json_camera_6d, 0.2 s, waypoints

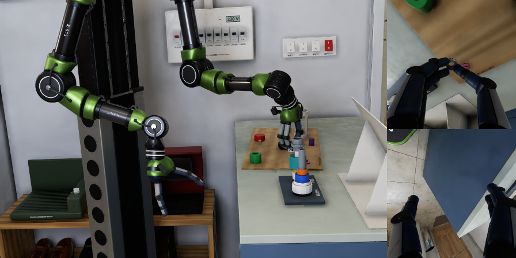R -36 213 1636, 60 79 17, 75 -62 23, 126, tips 0 -75 146, 12 74 147, -12 74 147. L 344 57 1822, 4 97 24, 77 -19 61, 6, tips 0 12 144, 12 -13 146, -12 -11 145. Base. Camera 1500, -5 -97 -26
{"right": {"position": [-0.036, 0.213, 1.636], "rotation": [-0.283, 0.010, 0.959, 0.751, -0.619, 0.228], "gripper": 0.126, "thumb": [0.000, -0.075, 0.146], "index": [0.012, 0.074, 0.147], "middle": [-0.012, 0.074, 0.147]}, "left": {"position": [0.344, 0.057, 1.822], "rotation": [-0.635, -0.161, 0.756, 0.772, -0.187, 0.608], "gripper": 0.006, "thumb": [0.000, 0.012, 0.144], "index": [0.012, -0.013, 0.146], "middle": [-0.012, -0.011, 0.145]}, "base": [0.000, 0.000, 0.000]}

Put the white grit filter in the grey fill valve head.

{"right": {"position": [-0.037, 0.213, 1.636], "rotation": [-0.283, 0.010, 0.959, 0.751, -0.619, 0.228], "gripper": 0.126, "thumb": [0.000, -0.075, 0.146], "index": [0.012, 0.074, 0.147], "middle": [-0.012, 0.074, 0.147]}, "left": {"position": [0.340, 0.012, 1.775], "rotation": [-0.635, -0.164, 0.755, 0.771, -0.195, 0.606], "gripper": 0.000, "thumb": [0.000, 0.007, 0.142], "index": [0.012, -0.009, 0.144], "middle": [-0.012, -0.008, 0.144]}, "base": [0.000, 0.000, 0.000]}
